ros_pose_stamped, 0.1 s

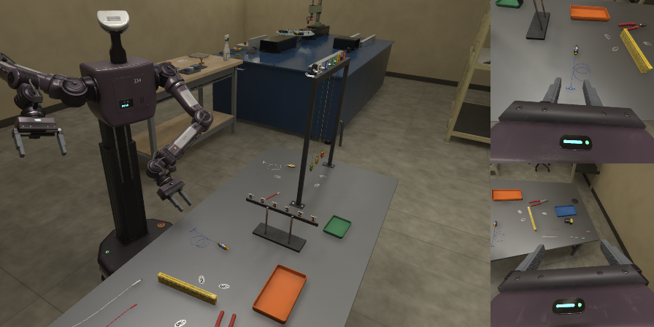R 425 -471 464, 77 -16 -61, 2 -96 28, 110. L 559 -39 114, 79 16 -59, 20 -98 0, 43. Base. Camera 1555 -705 979, -61 63 -48, 70 71 3
right_pose: {position: {x: 0.4252, y: -0.4710, z: 0.4642}, orientation: {x: 0.896, y: 0.070, z: 0.421, w: 0.125}}
right_gripper: {position: 0.1100}
left_pose: {position: {x: 0.5586, y: -0.0387, z: 0.1138}, orientation: {x: -0.887, y: -0.088, z: -0.452, w: 0.047}}
left_gripper: {position: 0.0427}
base: {forward: 0.0000, left: 0.0000, turn_left: 0.000}

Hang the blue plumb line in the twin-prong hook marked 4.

right_pose: {position: {x: 0.4256, y: -0.4708, z: 0.4641}, orientation: {x: 0.896, y: 0.070, z: 0.421, w: 0.124}}
left_pose: {position: {x: 0.5674, y: -0.0417, z: 0.0820}, orientation: {x: -0.887, y: -0.094, z: -0.449, w: 0.046}}
base: {forward: 0.0001, left: -0.0001, turn_left: 0.000}
